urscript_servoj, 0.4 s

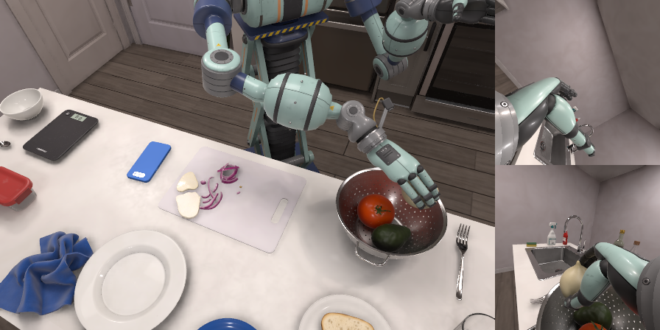R joints 86 18 -96 70 27 -35 101, 778 16 177, 39 47 -79, 91 -11 39, 64, tips 15 5 124, 21 82 125, 4 85 126, -13 81 121. L joints 29 18 -7 137 -13 -69 116, 570 247 418, 88 -44 17, -44 -90 -5, 96, tips 15 12 123, 21 -106 124, 4 -106 125, -13 -107 122. Torso joints 483. Camera 1083 -439 795, -63 16 -76, 32 94 -8
servoj([1.4967, 0.3126, -1.6706, 1.2214, 0.4741, -0.6045, 1.7653]) # right
rq_move(86) # right
set_thumb([0.015, 0.005, 0.124]) # right
set_index([0.021, 0.082, 0.125]) # right
set_middle([0.004, 0.085, 0.126]) # right
set_ring([-0.013, 0.081, 0.121]) # right
servoj([0.4975, 0.3062, -0.1227, 2.3997, -0.2203, -1.1989, 2.0204]) # left
rq_move(0) # left
set_thumb([0.015, 0.012, 0.123]) # left
set_index([0.021, -0.106, 0.124]) # left
set_middle([0.004, -0.106, 0.125]) # left
set_ring([-0.013, -0.107, 0.122]) # left
set_torso([0.483])

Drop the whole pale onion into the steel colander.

servoj([1.4803, 0.3143, -1.6644, 1.2222, 0.4542, -0.6030, 1.7712]) # right
rq_move(125) # right
set_thumb([0.015, 0.024, 0.123]) # right
set_index([0.020, 0.073, 0.125]) # right
set_middle([0.005, 0.079, 0.125]) # right
set_ring([-0.012, 0.078, 0.122]) # right
